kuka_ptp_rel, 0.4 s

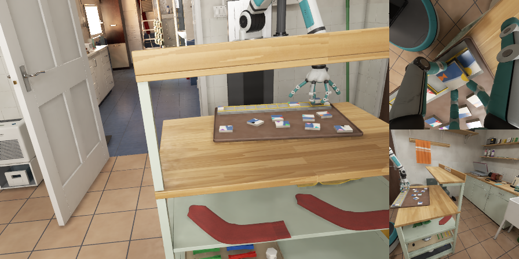R joints -32 40 114 1 26 34, 455 250 45, -1 0 -100, 100 -3 -1, 57, tips 0 -36 146, 111 -36 130, 21 30 145, -21 30 145, -110 -36 130. Torso joints 733. Base. Camera 1837 -216 496, -92 -8 -38, -5 99 -9

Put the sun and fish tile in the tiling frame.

PTP_REL {A1 0.02, A2 1.17, A3 -0.11, A4 0.24, A5 -1.48, A6 -0.80}
GRIP(41.9)
